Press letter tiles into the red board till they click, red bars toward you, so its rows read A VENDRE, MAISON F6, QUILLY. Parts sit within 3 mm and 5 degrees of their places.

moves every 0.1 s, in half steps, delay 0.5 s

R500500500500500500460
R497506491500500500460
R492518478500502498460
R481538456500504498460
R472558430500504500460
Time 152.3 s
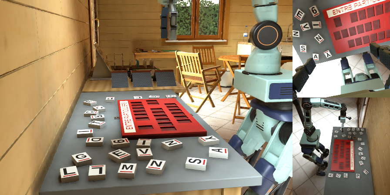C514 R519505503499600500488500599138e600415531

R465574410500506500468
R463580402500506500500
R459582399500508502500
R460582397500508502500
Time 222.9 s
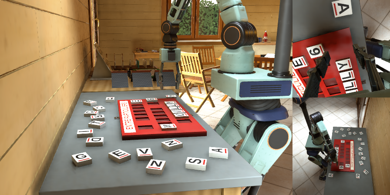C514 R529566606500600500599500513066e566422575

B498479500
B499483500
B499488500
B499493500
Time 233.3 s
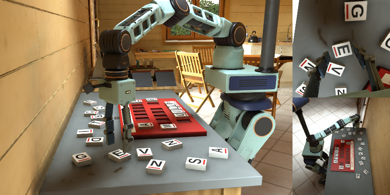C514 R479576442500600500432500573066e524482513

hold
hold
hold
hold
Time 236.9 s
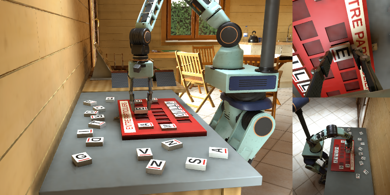C514 R494575538499600500401499488053e530439583

R500518500
R500520500
hold
hold
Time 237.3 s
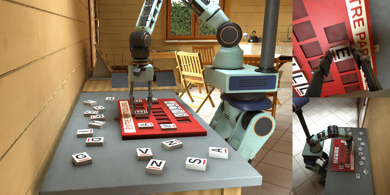C514 R494579538499600500401499488053e528441582

R500510500
R500500500
R500498500
hold
hold
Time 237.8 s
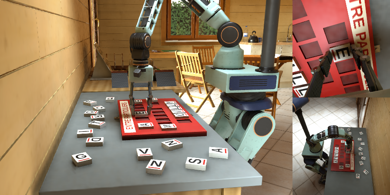C514 R494579538499600500401499488053e527442582

R500498500500500498513
hold
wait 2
R500494498
R500482498
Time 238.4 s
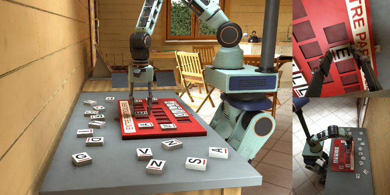C514 R494579538500600500401500488054e528441583

R493476495
R484480485
R465486467
R445492445
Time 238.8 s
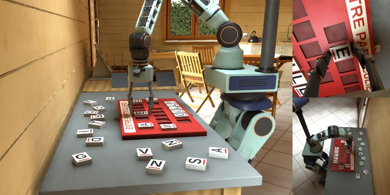C514 R494578538500600500401500488066e528441583

R427496430500498500500e455546470
R419498420e450556463
R417500418500498502500
R418500416
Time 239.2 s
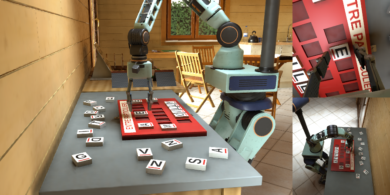C514 R491574535500600500401500488066e528441582

R417500418500498502500
R417502420
R417504420499498504500
R422506423497498504500
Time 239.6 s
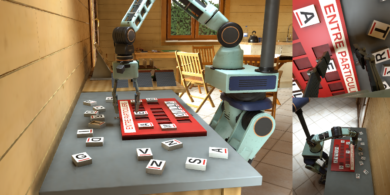C514 R475573520501600500401501487066e517453573

R436508436
R457512458499498504500
R476512477
hold
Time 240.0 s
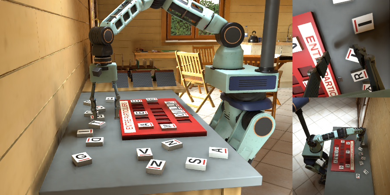C514 R457573502501600501401501486066e510468558

hold
hold
hold
R500514502500502500500
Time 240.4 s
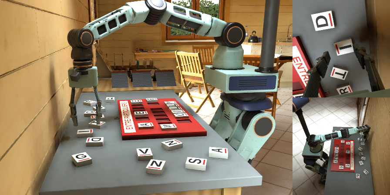C514 R445575491501600500401501484066e508481546

R499526506
R499530504
R500524502500500500478
R500514500
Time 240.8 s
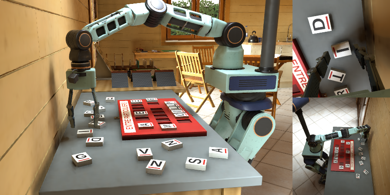C514 R444576490500600500401500484066e508481546

R500506498
hold
R500502500
hold
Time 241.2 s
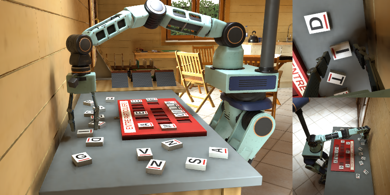C514 R444581491500600500401500485066e507484546

hold
R500480500
R502460500
R515452507e504464523
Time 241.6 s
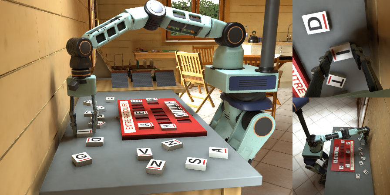C514 R444582491500600500401500485053e507484546

R536460517e507446538
R566472530e515424553
R594482541
R611490550500502498500
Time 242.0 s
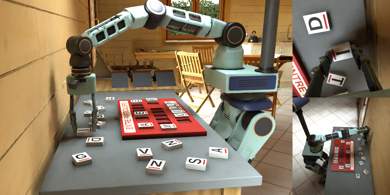C514 R444578491500600500401500485053e507481546

R620496554
R622498554
R619500552501502496500
R621500552e549440531
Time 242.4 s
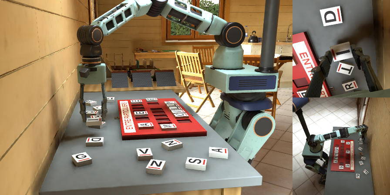C514 R461571498498600500401498485053e511465558

R621500552e552444528
R613502549e552448517
R606504545e549454509
R576504532502502498500e536470504
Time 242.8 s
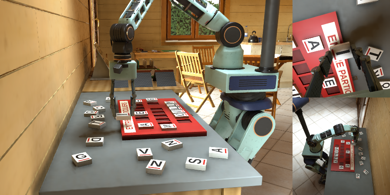C514 R484570508499600499401499486053e522447567

R545506518e518486501
R521514508e499500496
R506518501
R500514500
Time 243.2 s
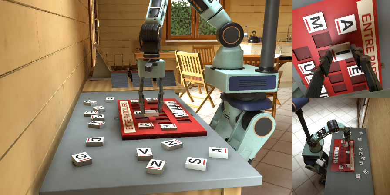C514 R510571518499600499401499487053e534434571

hold
hold
hold
R500510498
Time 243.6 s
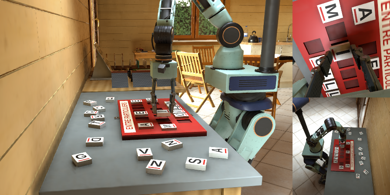C514 R516574521500600500401500487053e535433570

R500520498
R498522498
R498516498
R500516500
R500516500
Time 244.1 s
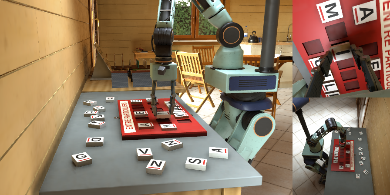C514 R516574521500600500401500487053e534434569

R500518498
R498522498
hold
R498518498
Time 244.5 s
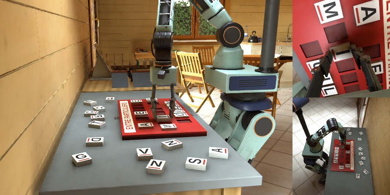C514 R516579520500600500401500487053e532436567

R500508498
R500500500
R500498498
hold
